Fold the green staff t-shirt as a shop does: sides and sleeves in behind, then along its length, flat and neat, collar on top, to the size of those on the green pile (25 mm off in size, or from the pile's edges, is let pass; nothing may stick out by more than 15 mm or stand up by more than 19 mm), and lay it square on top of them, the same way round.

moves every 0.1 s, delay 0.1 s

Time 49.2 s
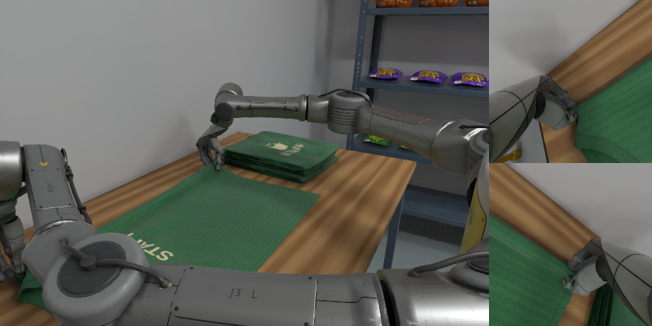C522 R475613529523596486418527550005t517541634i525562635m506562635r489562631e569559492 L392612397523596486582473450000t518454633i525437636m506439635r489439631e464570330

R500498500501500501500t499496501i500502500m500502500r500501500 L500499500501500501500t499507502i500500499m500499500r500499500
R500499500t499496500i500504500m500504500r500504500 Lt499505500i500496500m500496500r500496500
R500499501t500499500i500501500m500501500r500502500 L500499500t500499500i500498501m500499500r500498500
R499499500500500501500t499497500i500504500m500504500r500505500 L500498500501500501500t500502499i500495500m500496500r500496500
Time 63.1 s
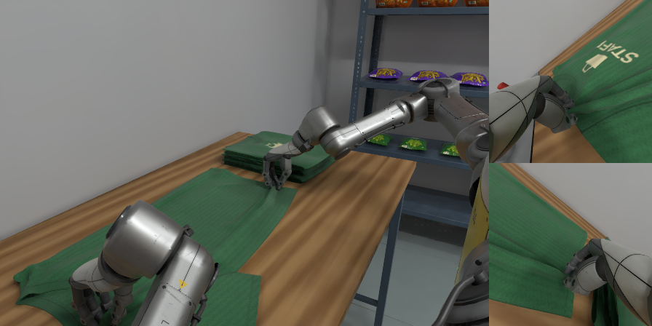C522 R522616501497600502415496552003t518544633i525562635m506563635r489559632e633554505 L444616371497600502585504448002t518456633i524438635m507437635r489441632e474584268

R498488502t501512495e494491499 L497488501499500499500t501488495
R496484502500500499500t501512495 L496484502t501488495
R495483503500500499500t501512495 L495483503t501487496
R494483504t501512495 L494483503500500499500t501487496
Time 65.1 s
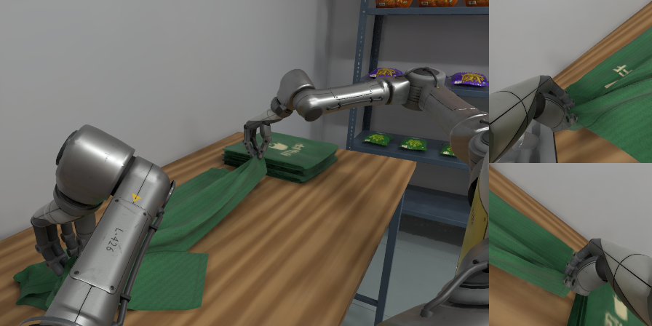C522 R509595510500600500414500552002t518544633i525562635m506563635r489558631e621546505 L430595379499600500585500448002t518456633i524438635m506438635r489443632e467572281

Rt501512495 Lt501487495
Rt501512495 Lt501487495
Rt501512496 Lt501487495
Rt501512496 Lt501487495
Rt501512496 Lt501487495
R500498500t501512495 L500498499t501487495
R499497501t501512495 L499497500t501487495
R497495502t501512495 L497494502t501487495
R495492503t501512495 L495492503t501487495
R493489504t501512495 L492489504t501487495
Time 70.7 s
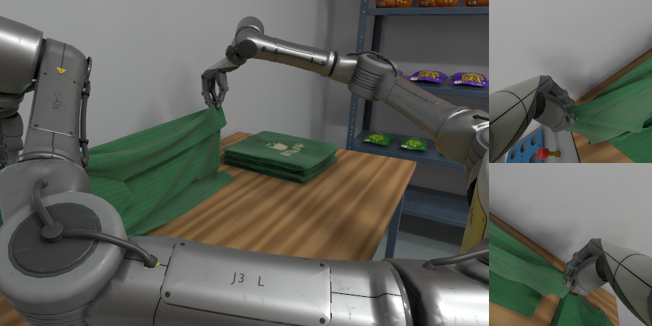C522 R477562530500600500414500552002t518544633i525562635m506563635r489558631e583536495 L398562398499600500585500448002t518456633i524438635m506438635r489443632e463552317

R495497503t501512495 L494496503t501487495
R493498504501500501500t501512495 L492496505501500501500t501487495
R492498505502500503500t501512495 L490496506502500503500t501487495
R492498505502500504500t501512495 L489497506502500504500t501487495
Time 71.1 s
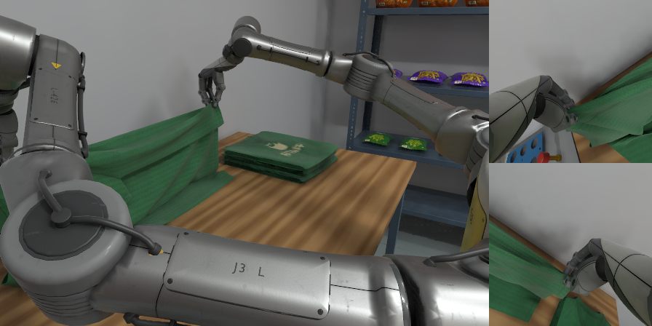C522 R475562532499600501414499552002t518544633i525562635m506563635r489558631e580536494 L395561400499600501585501448002t518456633i524438635m506438635r489443632e463550320

R491499505503500504500t501512495 L489500506502500504500t501487495
R491502505503500504500t501512496 L489502506503500505500t501487495
R493505504504501506500t501512496 L491506505504500506500t501487495
R496508502504501507500t501512496 L495510503504500506500t501487495e498511493
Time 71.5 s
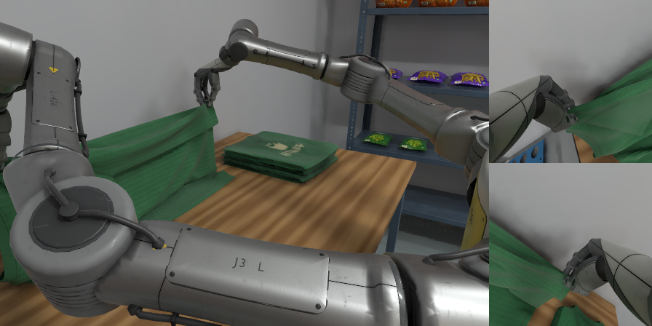C522 R470562534493600504415492552002t518544633i525562635m506563635r489558631e577538493 L389561403493600504585508448002t518456633i524438635m506438635r489443632e464551323

R500509500504500507500t501512495 L499511500504500506500t501487495
R503509498503499506500t501512495 L502510497504500506500t501487495
R504508497503500505500t501512495e512505506 L504508497503500505500t501487495
R504506497502500503500t501512496i498491497e506505504 L504506497502500503500t501487495
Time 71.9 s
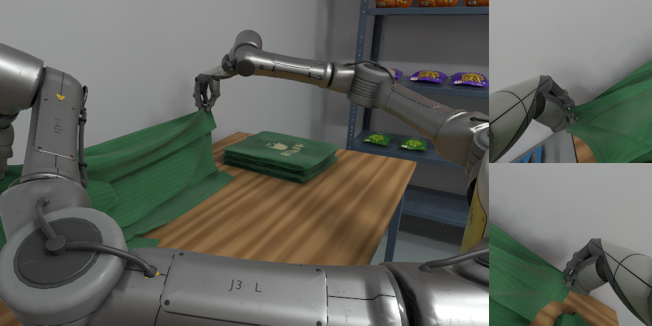C522 R469566535484598510416482551002t518545633i525562635m506563635r489558631e583542497 L388566403484598509584518449002t518456633i524438635m506438635r489443632e462556318

R503502498t501512496e502504501 L503503498501500502500t501487495
Rt501512496 L502501499t501487495
Rt501512495 Lt501487495
Rt501512495m500495498 Lt501487495
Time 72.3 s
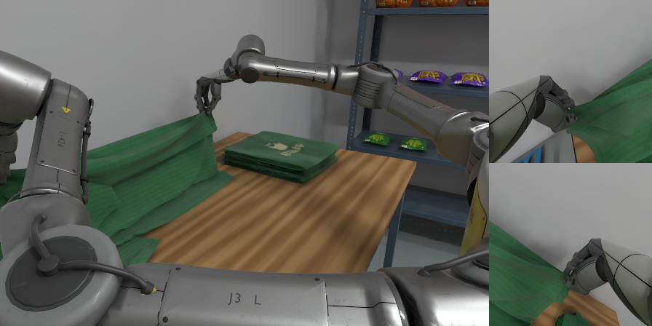C522 R470568534483598511416479551002t518545633i524562635m506563635r489558631e586543498 L389568403482598510584521449002t518456633i524438635m506438635r489443632e462559315

Rt501512495 Lt501487495
Rt501512495 Lt501487495
Rt501512495 Lt501487495
Rt501512495 Lt501487495
Rt501512496i499490497 Lt501487495
Rt501512496 Lt501487495
Rt501512495 Lt501487495
Rt501513495m500494498r500499500 Lt501487495
Rt501513495 Lt501487495
Rt501513495 Lt501487495
Rt501513495i499490496 Lt501487495
R502499499500500501500t501513495 Lt501487495
R503499498t501513495 L503499498501500500500t501487495
R505499497501500501500t501513495 L506499496501500501500t501487495
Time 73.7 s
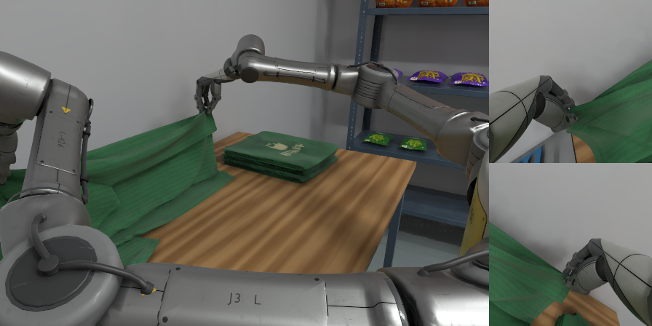C522 R470568534482598511416479551002t518544633i525561635m507563635r489557631e586543498 L389568403482598510584521449002t518456633i524438635m506438635r489443632e462559315

R508500495501500502500t501513495 L509500493501500502500t501487495i499510496
R511501494502500503500t501513495 L512501491502500503500t501487495
R513503492502500504500t501513495 L515502491503500504500t501487495
R514503491502500504500t501513495 L516504490503500504500t501487495
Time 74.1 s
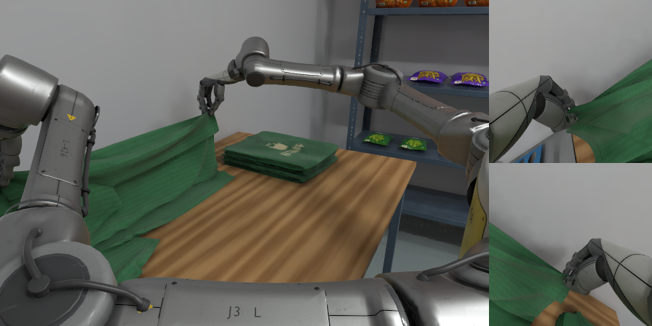C522 R472568533480597513417476550002t518544633i525561635m507563635r489557631e591544500 L392568401479597512583524450002t518456633i525438635m506438635r489443632e462561310

R515505491502500504500t501513495 L516505490502500504500t501487495
R515505491502500504500t501513495 L516506490502500504500t501487495
R515508491503500505500t501513495 L516507490503501504500t501487495
R515509491503500505500t501513495 L515509490503500504500t501487495
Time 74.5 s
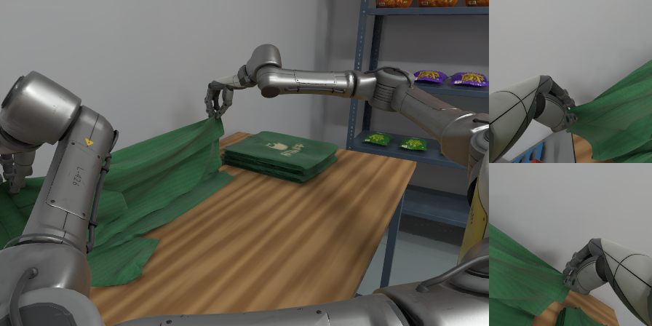C522 R478570529474595516419469550002t518544633i525561635m507563635r489557631e600546503 L398570398473595516581531451001t518456633i525438635m506438635r489443632e462566301

R515510491502499505500t501513495 L514510491503500504500t501487495
R515510491502499504500t501513495 L514510491503500504500t501487495
R515511491502500504500t501513495 L514511491503500504500t501487495
R514511491503500504500t501513495 L514511491502500504500t501487495
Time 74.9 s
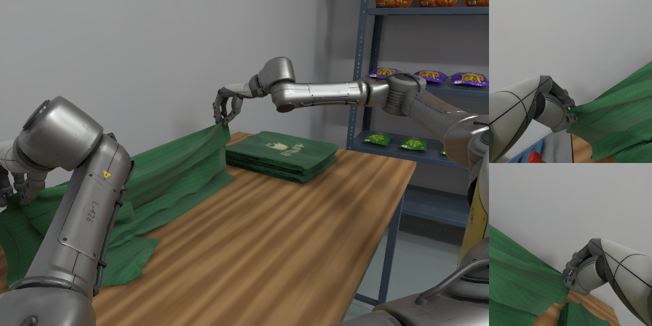C522 R484574526467592520421461548001t518544633i525561635m507563635r489557631e609550505 L404574394467592520579539452001t518456633i525438635m506438635r489443632e464572292

R513511492503500504500t501513495e515508502 L513511491502500504500t501487495
R513512492502500504500t501513495 L513511492503501504500t501487495
R513512492502500504500t501513495 L513513492503501504500t501487495
R513513492502500504500t501513495 L512513492502500504500t501487495e505511488
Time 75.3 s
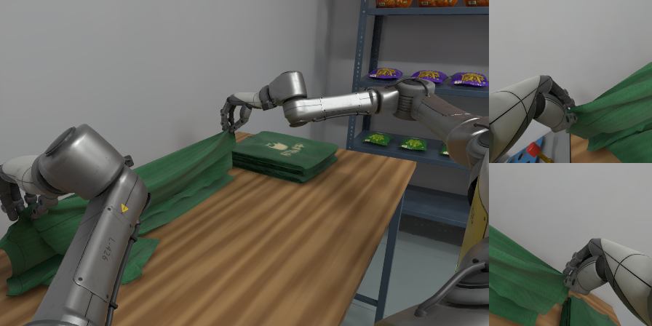C522 R489579523462589524424455546001t518544633i525561635m507563635r489557631e617554506 L409579391461589524576545454001t518456633i525438635m506438635r489443632e466578286

R512513493502500504500t501513495 L512513492502500503500t501487495
R512513492502499504500t501513495 L512512492502500503500t501487495
R513513492502499504500t501513495 L513512492502500504500t501487495
R513511493502500503500t501513495 L512512492502500504500t501487495
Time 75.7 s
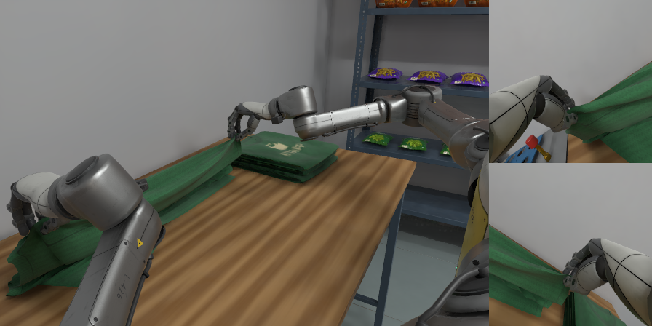C522 R493585520456586527427449545001t518544633i525561635m507563635r489557631e623558506 L414584388457586527573551455001t518456633i525438635m506438635r489443632e469583280

R508507495501500502500t501513495 L508508495t501488495
Rt501513495 Lt501488495
Rt501513495 Lt501488495
Rt501513495 L500499499t501488495
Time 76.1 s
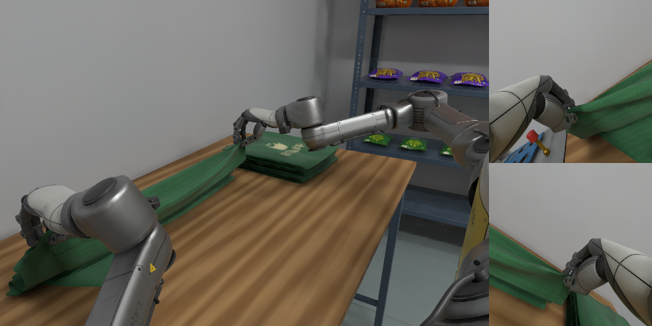C522 R497588518453584528428446544001t518544633i525561635m507563635r489557631e627561506 L417588386453584528572554456001t518456633i525438635m506438635r489443632e471587277

Rt501513495 Lt501487495
Rt501513495 Lt501487496
Rt501513495 Lt501487496
Rt501513495 Lt501487495
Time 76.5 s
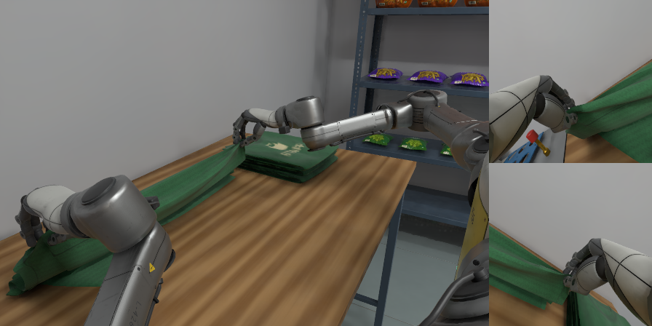C522 R496588518454584528428446544001t518544633i525561635m507563635r489557631e627561506 L417588386454584528572554456001t518456633i525438635m506438635r489443632e471587277

Rt501513495 Lt501487495
Rt501513495 Lt501488495
R502500499t501513495 L502500499t501488495
R506504496501500502500t501513495 L506504496502500502500t501488495
R510509494502500503500t501513495 L510509493503500503500t501488495
R513512492503500504500t501513495 L513512492503500504500t501487495
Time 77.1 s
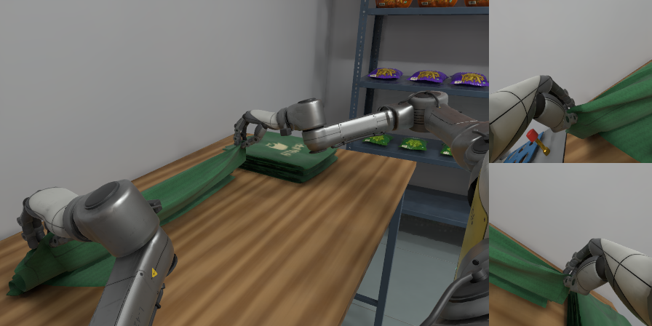C522 R498590517452583528429444543001t518544633i525561635m507563635r489557631e628562506 L418589385452583529571556457001t518455633i525438635m506438635r489443632e471588276

R513512492503500504500t501513495e510510499 L513512492502500504500t501487495
R513512492502500504500t501513495e510509499 L512513492502500504500t501488496
R513512493502500503500t501513495e509509499 L512513492502500503500t501488496
R512513492502500503500t501513495e508509499 L512513492501500502500t501488495
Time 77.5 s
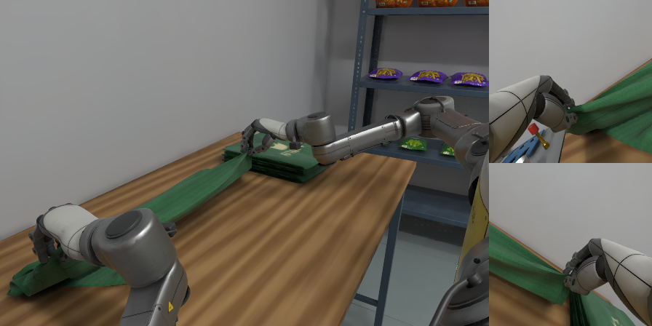C522 R503595514448579532432439541001t518545633i525561635m507563635r489557631e633566506 L423594382448579532567561459001t518455633i525438635m506438635r489443632e475594271

R512511493t501513495 L512511492501500502500t501488495
R513512493t501513495 L513511492t501488495e508508491
R513511492500500501500t501513495 L513511492501500501500t501488496e509507491
R513511492t501513495 L513511492t501488496e508507492
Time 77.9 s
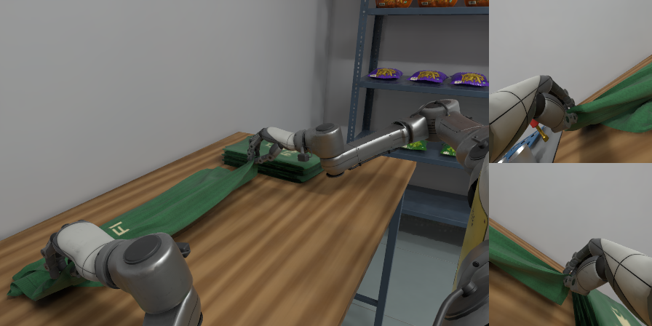C522 R508600511446577533434437540001t518545633i525561635m507563635r489557631e637568505 L428599379446577533566563460001t518455633i525438635m506438635r489443632e479599267

R513512492t501513495 L512512492t501488496
R512511492501500500500t501513495 L512512492t501488495
R513511492t501513495 L513511492500500501500t501488495
R513511492500500500500t501513495 L513511492t501488495
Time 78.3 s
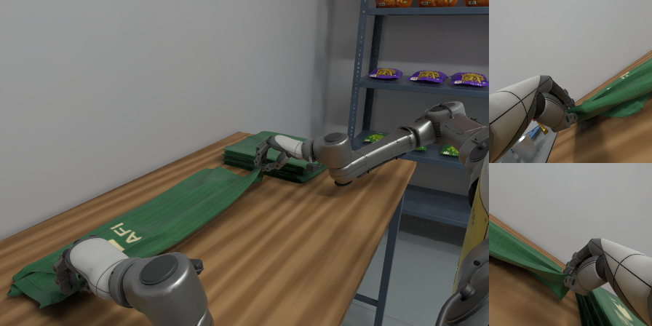C522 R513605508445577534435436540001t518545633i525561635m507563635r489557631e641570504 L433604376445577533566564460001t518455633i525438635m506438635r489443632e482602263

R513510492t501513495 L513510491500500500500t501488495
R513509492499500499500t501513495 L513509492500500499500t501488496
R513509492499500498500t501513495 L513509492499500498500t501488496
R512508492499500498500t501513495 L512508492498500497500t501488496
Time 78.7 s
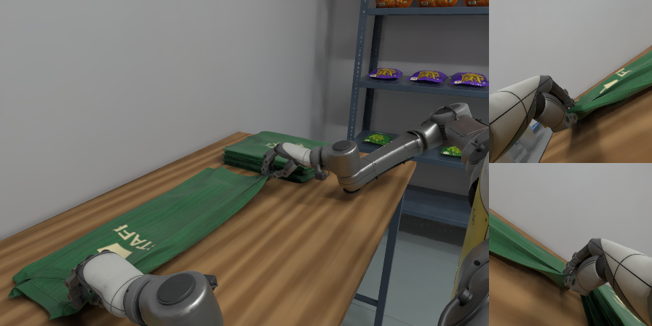C522 R518609505446577533434436540001t518545633i525561635m507563635r489557631e645571503 L438609373446577533566564460001t518455633i525438635m506438635r489443632e486605260

R511507494498500497500t501513495 L510507493498500497500t501488495e502497495
R508504495t501513495 L508505495t501488495e501496498
R506503496t501513495 L506504496499500498500t501488495
R504502498500500499500t501513495 Lt501488495
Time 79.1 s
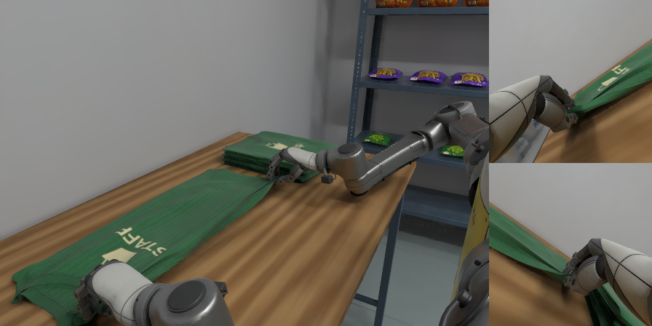C522 R522612503448579531432439541001t518545633i525561635m507563635r489557631e648570502 L442612371448579532568561459001t518455633i525438635m506438635r489443632e488605257

R502500499t501513495 Lt501487495
Rt501513495 L501499499t501487496
Rt501513495 Lt501487496
Rt501513495 Lt501487495
Rt501513495 Lt501488495r500501500
